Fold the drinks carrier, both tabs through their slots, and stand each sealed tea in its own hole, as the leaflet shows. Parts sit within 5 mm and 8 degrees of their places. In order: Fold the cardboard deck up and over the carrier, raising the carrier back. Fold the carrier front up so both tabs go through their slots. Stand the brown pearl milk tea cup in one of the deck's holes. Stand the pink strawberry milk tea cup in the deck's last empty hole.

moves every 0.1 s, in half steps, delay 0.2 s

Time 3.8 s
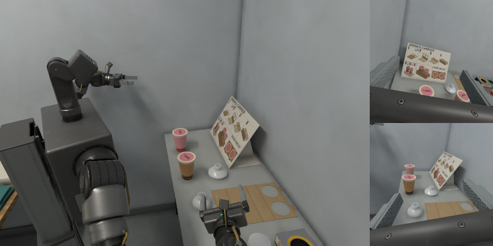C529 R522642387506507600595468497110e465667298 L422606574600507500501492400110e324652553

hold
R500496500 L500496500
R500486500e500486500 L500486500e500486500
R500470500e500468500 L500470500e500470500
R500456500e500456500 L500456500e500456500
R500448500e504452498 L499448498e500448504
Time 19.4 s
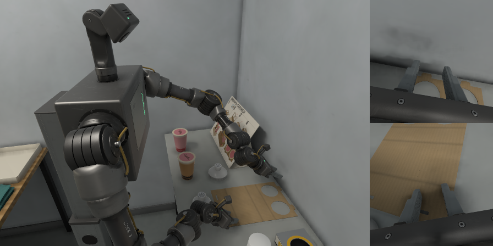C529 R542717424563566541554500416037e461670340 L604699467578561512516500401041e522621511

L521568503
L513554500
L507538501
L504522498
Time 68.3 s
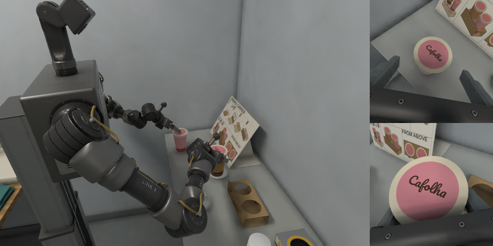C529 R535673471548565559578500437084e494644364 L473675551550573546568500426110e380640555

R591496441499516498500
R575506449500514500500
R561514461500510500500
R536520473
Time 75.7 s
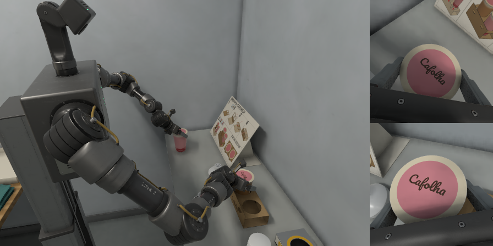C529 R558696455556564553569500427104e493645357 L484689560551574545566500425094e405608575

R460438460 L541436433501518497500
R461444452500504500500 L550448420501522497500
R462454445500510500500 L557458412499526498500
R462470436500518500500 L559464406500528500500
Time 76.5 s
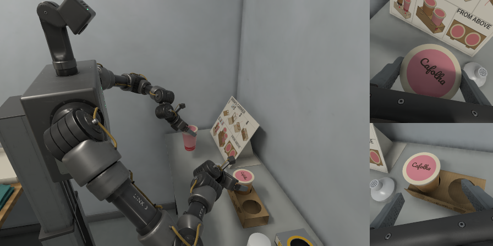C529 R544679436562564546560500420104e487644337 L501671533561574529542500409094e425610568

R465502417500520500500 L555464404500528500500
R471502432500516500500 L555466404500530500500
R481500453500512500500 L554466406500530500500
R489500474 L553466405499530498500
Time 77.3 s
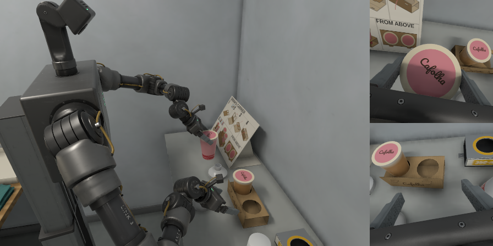C529 R533679411570564532541500409104e477642319 L526657491568573499499500400094e455606548

L554468402500530500500
L552472403499528498500
L551478405499528498500
L551486405499530498500
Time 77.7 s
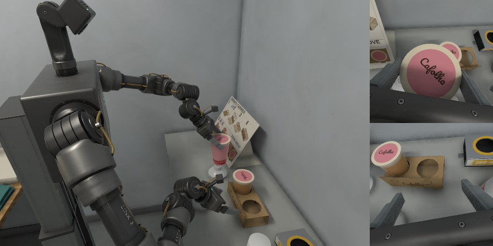C529 R533679411570564532541500409104e477642319 L536652473567573487481500402094e463604539

L553492405500530500500
L554494402500530500500
L554494402499528498500
L551498405499528498500
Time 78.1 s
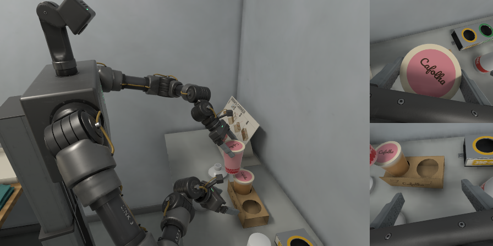C529 R533679411570564531541500409104e477642319 L548650453562573473461500408094e472601525

L548502412502526499500
L541516429502522499500
L527540451499516498500
L514562475499508498500
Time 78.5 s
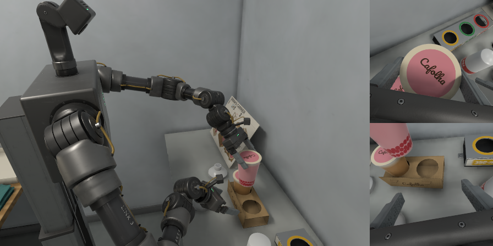C529 R533679411570564531541500409104e477642319 L560650431555573460441500419094e480597502

L504574494
L499568503
L496552506
L496528502
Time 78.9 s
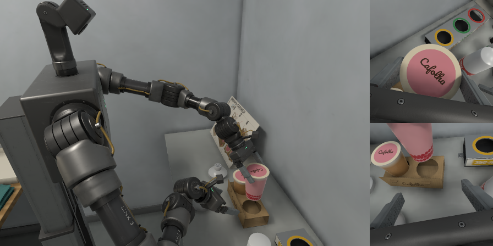C529 R533679411570564532541500409104e477642319 L563663426553573457436500423094e479603495

L496512502
hold
hold
hold
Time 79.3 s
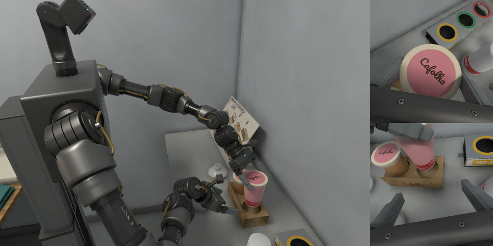C529 R533679411570564532541500409104e477642319 L563669426553573457437500423094e478605494

hold
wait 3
L498500501
L498510501
L498524501
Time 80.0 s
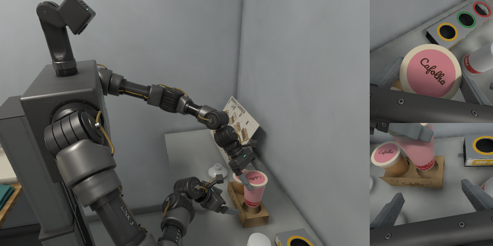C529 R533679411570564532541500409104e477642319 L563669426553573457437500423094e478606494

L500538500
L500548500
L497552499
L496552502
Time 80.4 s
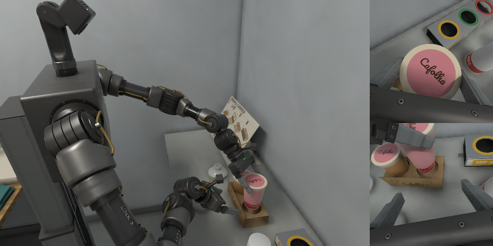C529 R533679411570564532541500409104e477642319 L563676426553573457437500423094e477609490

L498546501
L498534501
L498522501
L498512501
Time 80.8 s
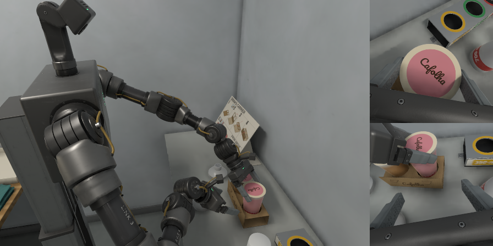C529 R533679411570564532541500409104e477642319 L563686426553573457437500423094e475613485

L500510500500500500515
hold
hold
hold
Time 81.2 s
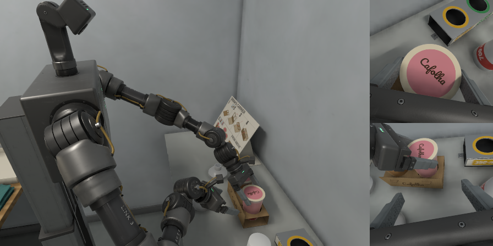C529 R533679411570564532541500409104e477642319 L563690426553573456436500423102e474614480

hold
hold
hold
L495490503
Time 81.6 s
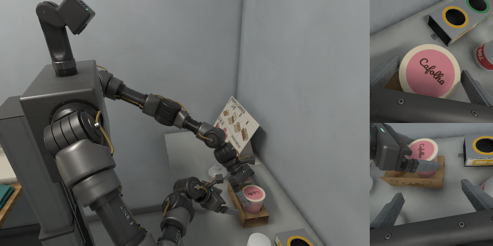C529 R533679411570564532541500409104e477642319 L563690426553573457437500423109e474614480

L492474506
L485450514
L477432520
L470422526
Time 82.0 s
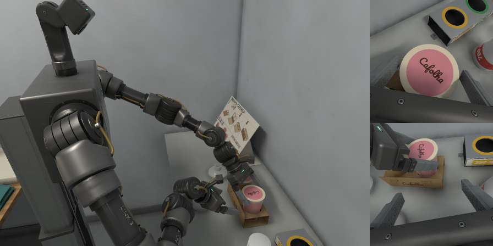C529 R533679411570564532541500409104e477642319 L562686426553573457437500423109e475613489

L467420528
L466426526
L469438524
L479458517
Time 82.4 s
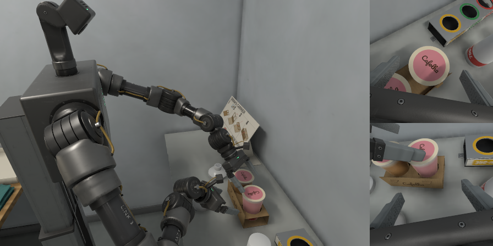C529 R533679411570564532541500409104e477642319 L556671432553573457437500422109e475608507

L487474511
hold
L498496501
L499500498
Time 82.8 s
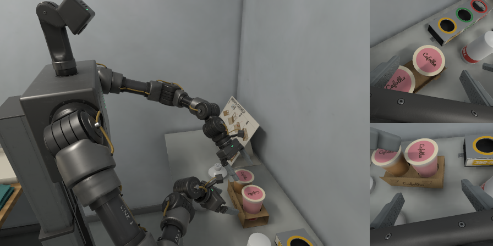C529 R533679411570564532541500409104e477642319 L552663435553573457437500423109e475605512

hold
hold
hold
hold
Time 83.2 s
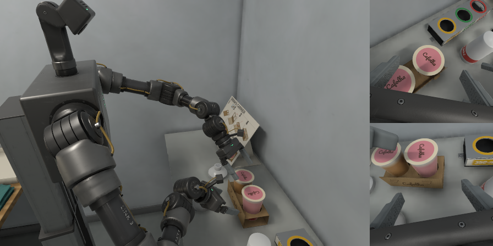C529 R533679411570564532541500409104e477642319 L552662435553573457437500423109e475605513

hold
hold
hold
hold
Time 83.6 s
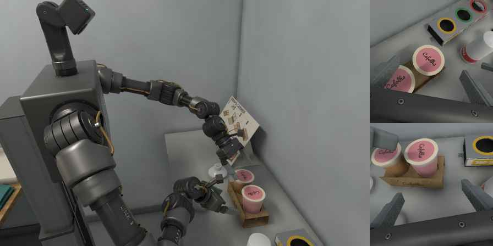C529 R533679411570564532541500409104e477642319 L552663435553573457437500423109e475605513

done
